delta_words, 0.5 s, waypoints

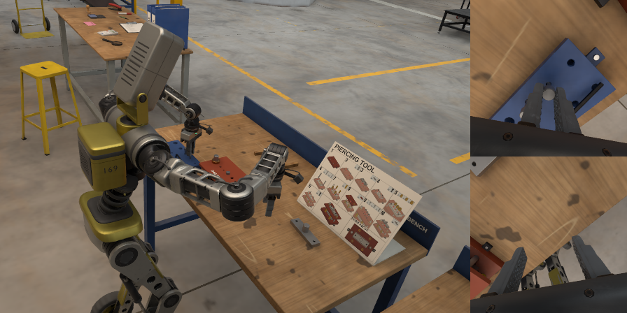R 198 842 1095, 0 100 0, 5 0 -100, 64. L -107 972 1621, 0 100 0, -45 0 -89, 16. Base. Camera 1032, 5 51 86, 99 -10 0

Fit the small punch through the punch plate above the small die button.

L right 9 up 78 near 33 close 16 B500500500
